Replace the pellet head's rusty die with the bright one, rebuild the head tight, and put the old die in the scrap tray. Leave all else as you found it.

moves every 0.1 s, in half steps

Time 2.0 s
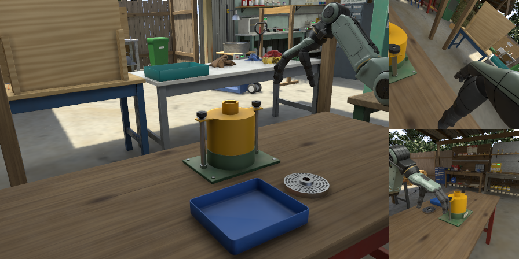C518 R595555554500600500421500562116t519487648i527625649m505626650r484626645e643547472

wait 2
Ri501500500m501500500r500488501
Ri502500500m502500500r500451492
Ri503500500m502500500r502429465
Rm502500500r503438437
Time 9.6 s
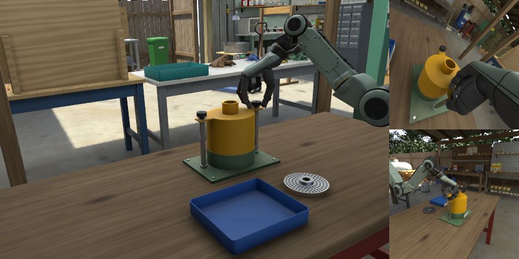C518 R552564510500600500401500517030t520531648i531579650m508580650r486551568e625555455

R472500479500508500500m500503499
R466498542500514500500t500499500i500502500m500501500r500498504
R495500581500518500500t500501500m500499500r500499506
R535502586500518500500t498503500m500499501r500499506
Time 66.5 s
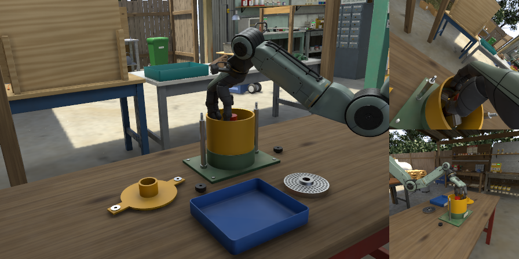C518 R522571500501600500457500590042t519525649i531586650m508587650r487548579e605553436

R562498557i500501500m500499500
R586500534m500501500
R575502499t491510499m500501500
R538502465t493512499
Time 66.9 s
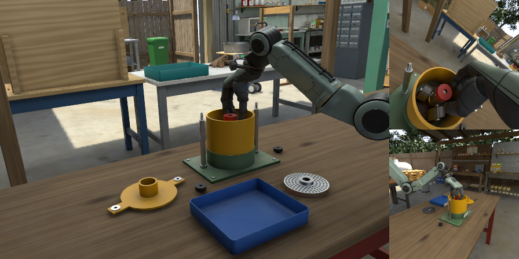C518 R535570507500600500457500590046t521521649i531586650m508585650r487548579e613558438

R483502445t498503500
R436502439t499500500
R415502463
R422504491i500488499
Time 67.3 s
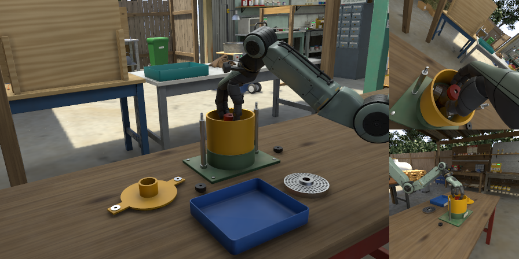C518 R527571498500600500458500591047t519526649i531589650m508594651r487548579e608556434

R465500527t501499500i500496500m501492499
R516496557i500499500
R562498557i500501500m500499500
R586500534m500501500
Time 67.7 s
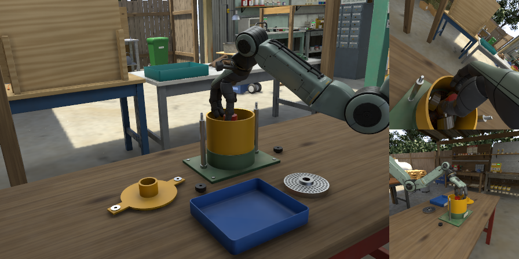C518 R527570505500600499457501590051t530516649i531586650m509586650r487548579e608553439

R574502498t490510499
R538502465t493512499
R483502445t498503500
R436502439t499500500
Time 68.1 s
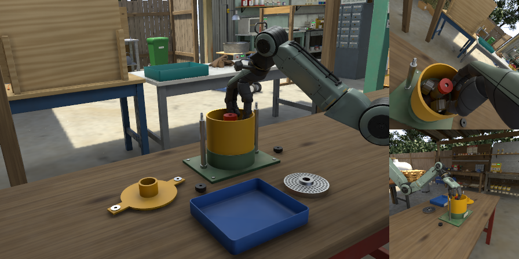C518 R536570502499600500458499591044t518527648i530593650m509587650r487548579e614559435

R414502461t501498500
R420504492i501487499
R463502528i500496500m500491498
R514496557i500499500m500497499
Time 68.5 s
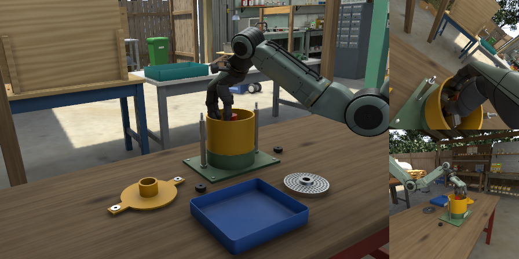C518 R522571500501600500457500590042t519526648i531585650m508587650r487548579e605552436

R562498557i500501500m500499500
R586500534
R575500499t491510499i500501500
R540502464t493512499
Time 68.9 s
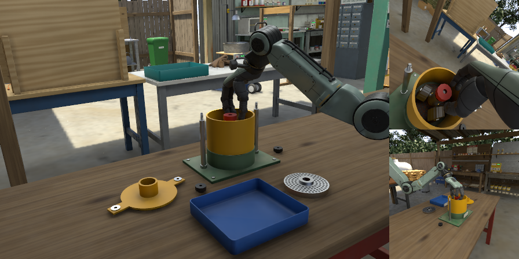C518 R536570506499600500457500590044t520523649i531586650m509586650r487548579e613557438

R483502445t499503500m500501500
R434500440t499500500
R415500463t501498500
R424504495i499488499
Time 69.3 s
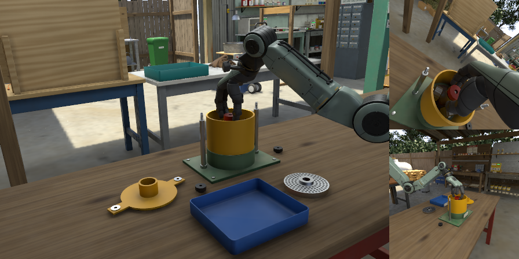C518 R529570499500600501458499591049t519526649i531592650m508596651r487548579e608556434

R466502529i500497500m500491499
R515498556m500498500
R561498555i500501500
R579500534
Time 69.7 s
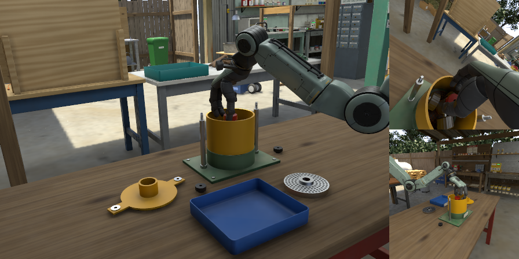C518 R528570505500600499457501590053t526514649i531586650m508586650r487548579e608553439

R537502497t492513499
R483502466t498511499m500501500
R472502467t500503500
R484500484
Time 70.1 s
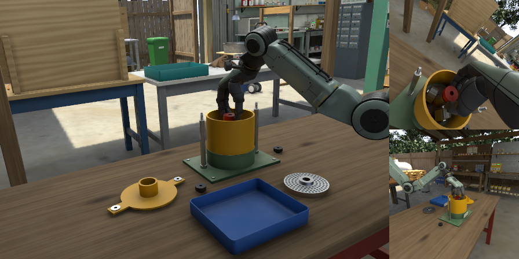C518 R530570502500600500457500590042t518525648i531586650m509587650r487548579e610556437

Rt502500500
Rt502500500
hold
R499500498
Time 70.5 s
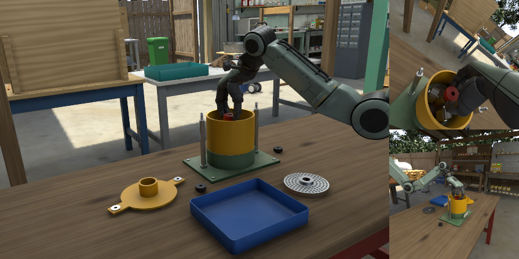C518 R530570502500600500457500590043t520525649i531586650m508587650r487548579e610556436

R498500497
R498500497
hold
Rt499500500
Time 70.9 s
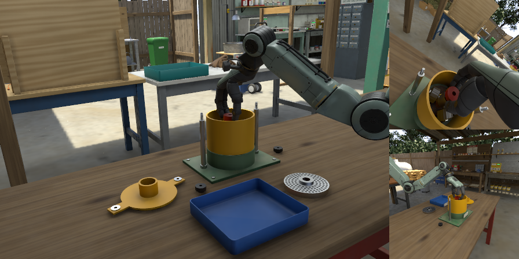C518 R530570502500600500457500590043t520525649i531586650m508587650r487548579e609556436

hold
hold
R500498500500498500500t500503500i500497500m500496500
R501498502500496500500t500505500i500495500m500495500
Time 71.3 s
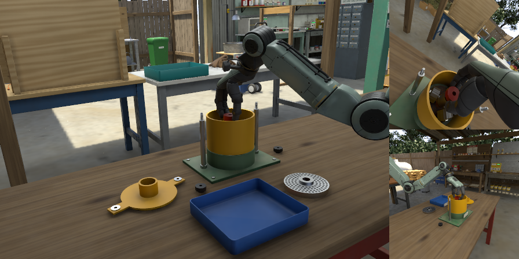C518 R529570501500600500457500590042t519526649i531586650m508587650r487548579e609556436

R501498502500492500500m500495500
R500500500500486500500t500499500i500495500m500500499
R500500500500474500500t500504499i500499500m500497499
R502500499500462500500t501512498i499496499m499494498r500501497
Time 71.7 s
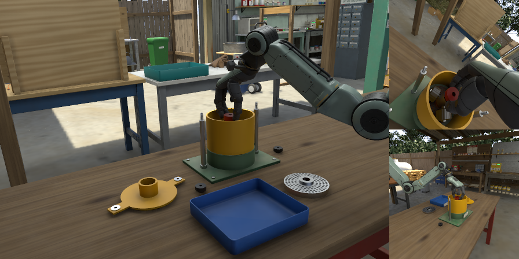C518 R529570502500600500446500584039t519526649i531582650m509584650r487548579e611556437

R502500499500460500500t502520496i499493498m499491498r500500496
R500498500498464501500t502520495i499492498m499491497
R500492500498474501500t501520495i499491498m500489497r500500497
R500486500500482500500r500500497
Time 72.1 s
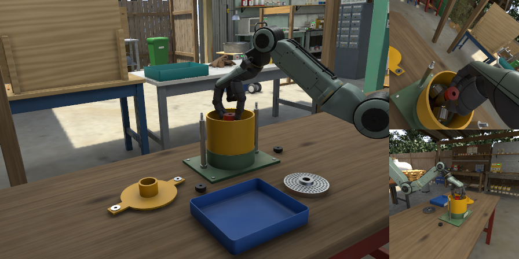C518 R529569501500600500425500567035t520529648i531582650m508584650r487548575e613556440

Rr500500497
Rr500501497
Rr500501497
hold
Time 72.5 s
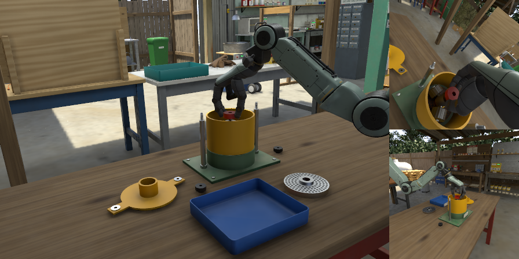C518 R530568502500600500423500564035t520529648i531582650m508584650r487549572e613556441

Rr500501497
hold
R501498502
Rr500502498
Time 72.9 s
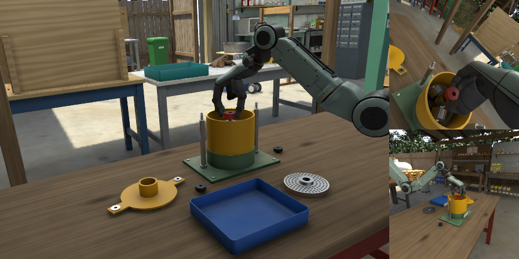C518 R530568502500600500423500564035t520529648i531582650m508584650r486550569e613556441

hold
hold
R500494500t501517496m500490497
R500488500t500515497i499492498m500491497
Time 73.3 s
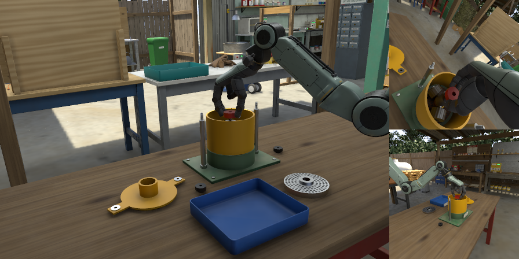C518 R530567502500600500423500564036t520529648i531582650m508584650r486552567e613556441

R500478500t500514497i499493498
R502472499m499492497
R511470499t501513497i499494499m499492498
R521474497m500493498
